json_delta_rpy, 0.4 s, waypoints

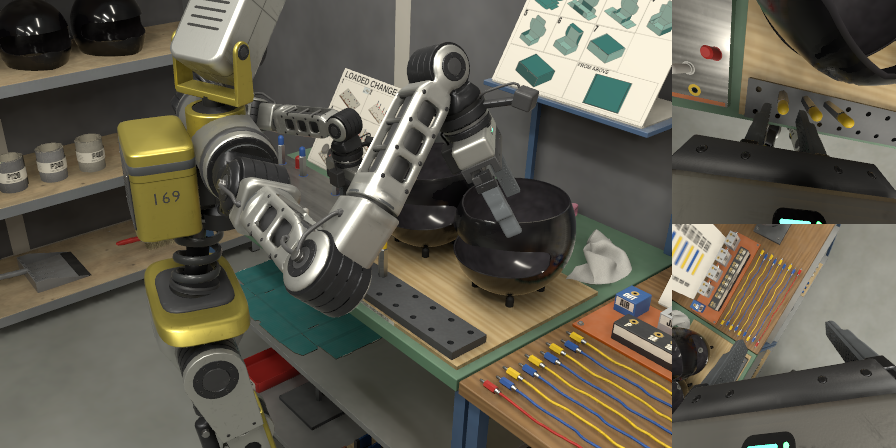R 338 -475 486, 43 -25 -87, -50 -86 0, 110. L 370 212 152, 10 4 -99, 30 -96 0, 36. Base. Camera -184 -1278 954, 29 84 -47, 94 -33 -2

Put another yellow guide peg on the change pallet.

{"right": {"position": {"x": 0.0, "y": -0.1, "z": -0.2}}, "left": {"position": {"x": -1.1, "y": 1.7, "z": -71.7}}}
